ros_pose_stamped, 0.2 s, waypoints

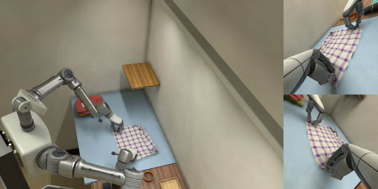R 570 -236 814, 0 0 -100, 91 41 0, 0, tips 18 47 131, 24 61 133, 7 60 133, -11 61 131. L 649 29 816, 0 0 -100, -65 76 0, 4, tips 17 -41 134, 24 -61 135, 6 -61 135, -11 -61 131. Base. Camera -132 -1042 2435, 50 54 -68, 77 -63 7
right_pose: {position: {x: 0.5703, y: -0.2363, z: 0.8143}, orientation: {x: 0.545, y: 0.838, z: 0.000, w: 0.000}}
right_gripper: {position: 0.0000}
right_thumb: {thumb_x: 0.0182, thumb_y: 0.0468, thumb_z: 0.1310}
right_index: {index_x: 0.0241, index_y: 0.0605, index_z: 0.1335}
right_middle: {middle_x: 0.0066, middle_y: 0.0601, middle_z: 0.1331}
right_ring: {ring_x: -0.0113, ring_y: 0.0606, ring_z: 0.1313}
left_pose: {position: {x: 0.6487, y: 0.0294, z: 0.8158}, orientation: {x: 0.348, y: -0.938, z: 0.001, w: 0.003}}
left_gripper: {position: 0.0044}
left_thumb: {thumb_x: 0.0169, thumb_y: -0.0407, thumb_z: 0.1341}
left_index: {index_x: 0.0244, index_y: -0.0614, index_z: 0.1350}
left_middle: {middle_x: 0.0064, middle_y: -0.0611, middle_z: 0.1350}
left_ring: {ring_x: -0.0111, ring_y: -0.0610, ring_z: 0.1312}
base: {forward: 0.0000, left: 0.0000, turn_left: 0.000}

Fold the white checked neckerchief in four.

right_pose: {position: {x: 0.5731, y: -0.2360, z: 0.8133}, orientation: {x: 0.545, y: 0.838, z: 0.000, w: 0.000}}
right_thumb: {thumb_x: 0.0202, thumb_y: 0.0698, thumb_z: 0.1200}
right_index: {index_x: 0.0221, index_y: 0.0455, index_z: 0.1275}
right_middle: {middle_x: 0.0055, middle_y: 0.0545, middle_z: 0.1311}
right_ring: {ring_x: -0.0113, ring_y: 0.0591, ring_z: 0.1313}
left_pose: {position: {x: 0.6502, y: 0.0279, z: 0.8140}, orientation: {x: 0.348, y: -0.938, z: 0.000, w: 0.003}}
left_gripper: {position: 0.0000}
left_thumb: {thumb_x: 0.0189, thumb_y: -0.0637, thumb_z: 0.1251}
left_index: {index_x: 0.0234, index_y: -0.0504, index_z: 0.1310}
left_middle: {middle_x: 0.0064, middle_y: -0.0561, middle_z: 0.1329}
left_ring: {ring_x: -0.0111, ring_y: -0.0577, ring_z: 0.1312}
